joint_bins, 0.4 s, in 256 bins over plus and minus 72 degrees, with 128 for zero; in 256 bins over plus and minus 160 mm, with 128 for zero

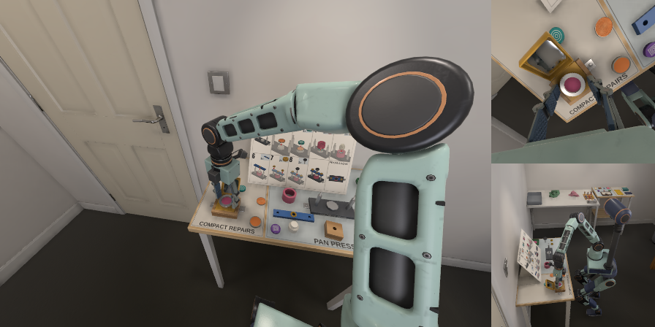R joints -10 32 53 100 -29 62 -93, 342 367 58, 0 0 -100, -25 -97 0, 67. Torso joints 225. Base. Camera 0 164 552, 72 27 -64, 34 -94 0

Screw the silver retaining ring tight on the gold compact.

128 128 128 128 128 128 128 85 128 128 128 128
